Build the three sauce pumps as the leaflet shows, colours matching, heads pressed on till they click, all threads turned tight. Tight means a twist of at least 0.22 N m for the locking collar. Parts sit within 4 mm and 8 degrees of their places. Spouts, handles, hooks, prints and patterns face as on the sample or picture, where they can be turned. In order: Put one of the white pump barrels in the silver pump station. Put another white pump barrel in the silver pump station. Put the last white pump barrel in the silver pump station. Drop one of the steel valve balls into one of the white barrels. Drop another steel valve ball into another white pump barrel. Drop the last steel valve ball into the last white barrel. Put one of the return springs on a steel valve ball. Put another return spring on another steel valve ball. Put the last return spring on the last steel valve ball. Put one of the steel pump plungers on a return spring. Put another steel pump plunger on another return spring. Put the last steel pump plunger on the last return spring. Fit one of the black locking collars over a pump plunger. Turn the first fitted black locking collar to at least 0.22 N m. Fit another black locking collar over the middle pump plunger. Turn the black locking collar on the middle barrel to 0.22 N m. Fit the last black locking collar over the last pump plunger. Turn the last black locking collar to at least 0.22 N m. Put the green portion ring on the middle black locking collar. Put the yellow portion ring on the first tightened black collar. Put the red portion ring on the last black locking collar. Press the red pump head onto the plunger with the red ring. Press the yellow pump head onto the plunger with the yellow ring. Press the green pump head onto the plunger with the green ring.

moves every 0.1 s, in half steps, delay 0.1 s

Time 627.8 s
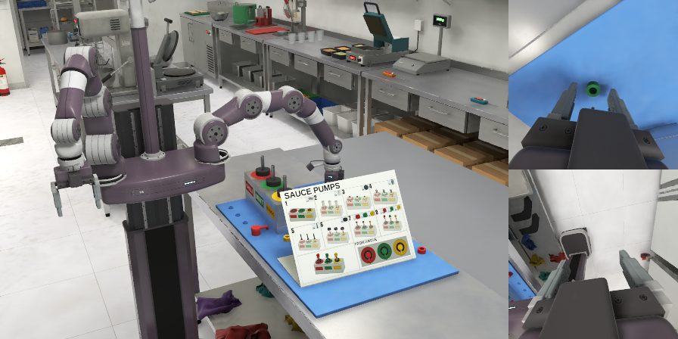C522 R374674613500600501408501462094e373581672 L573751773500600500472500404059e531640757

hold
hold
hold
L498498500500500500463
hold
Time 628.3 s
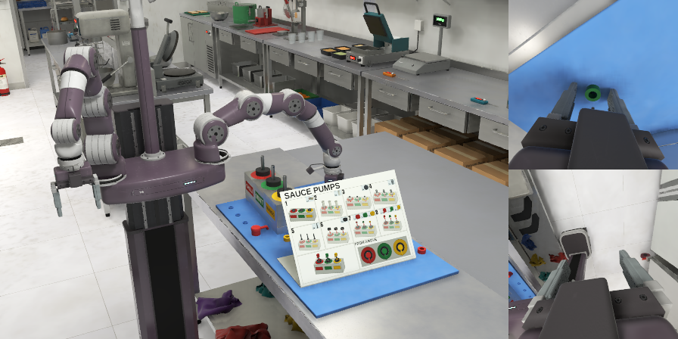C522 R374675613500600501408501462094e373581672 L573753773500600500472500404059e531642758

hold
hold
hold
L498498500500500500495
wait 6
L496478500500498498500
L492458499500496498500
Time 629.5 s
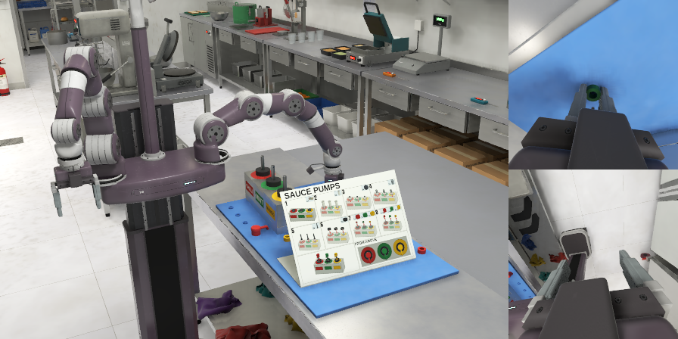C522 R374674613500600501408501462094e373581672 L573753773500600500473500404026e531643758

L476436499500494500500
L458422498500494502500
L444412494500494502500
L434412493500492502500
L429416490500492502500
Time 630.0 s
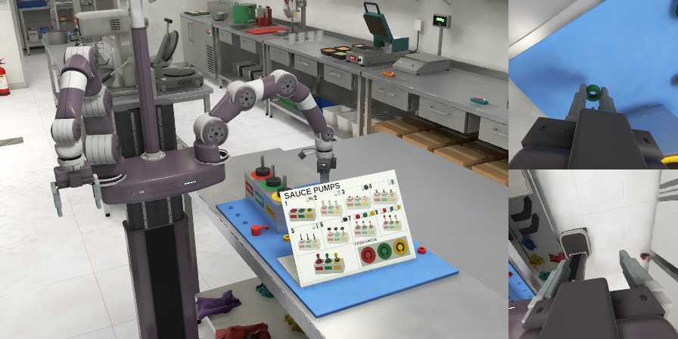C522 R374675613500600501408500462094e373581672 L564734772501600501478501402026e525624756

L427420486500492502500
L425422482500492502500
L421424482498494502500
L420426479498494502500
L420428477500492502500
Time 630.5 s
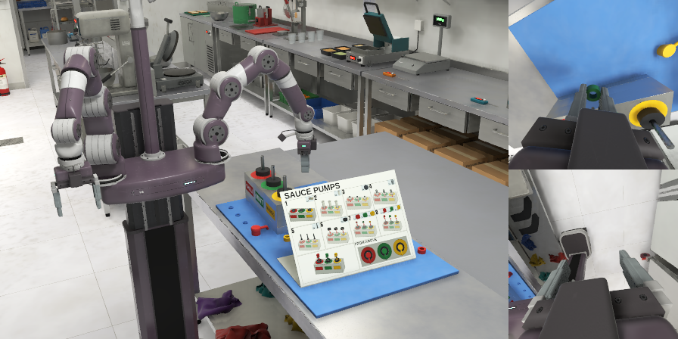C522 R374674613500600501408500462094e373581672 L544713768502600501485501401026e508601752

Re500502500 L416432475500492504500e427436470
L414440475500492504500
L412460473500492502500
L417480469498492502500
L434498473
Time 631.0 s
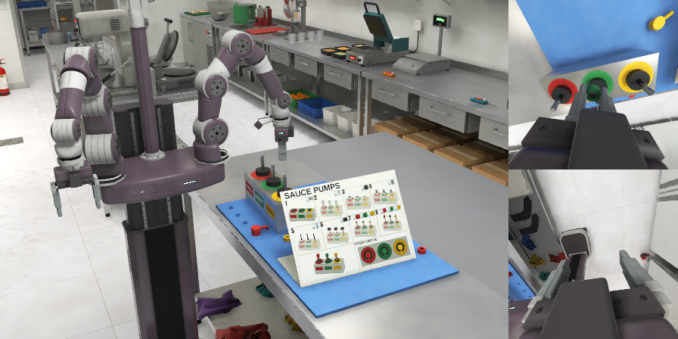C522 R374675613500600501408500462094e373581672 L522698761501600501492501400026e487585744

L458506483500496502500
L481506492
L494502497
hold
hold
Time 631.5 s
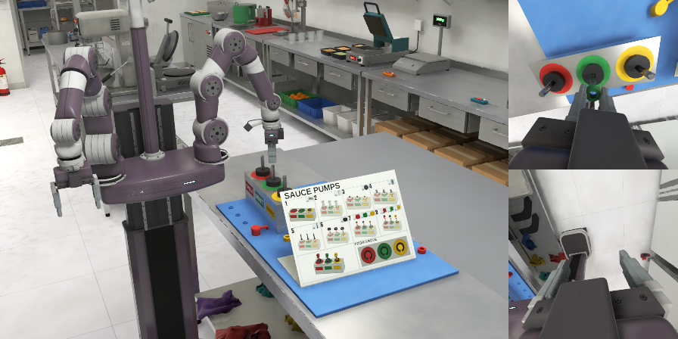C522 R374675613500600501408501462094e373581672 L514699758501600501495501400026e481583741

L498510500
L498518500
L500520502
L500516502
L500518500
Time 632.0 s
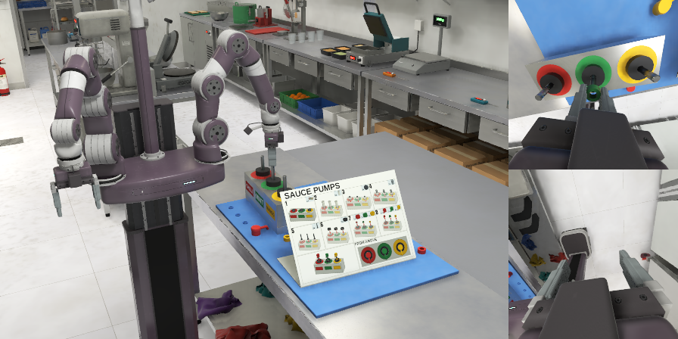C522 R374675613500600501408501462094e373581672 L514703758500600501495501400026e483584742

L498522500
L498528500
L500536500
L500540500
L498540500
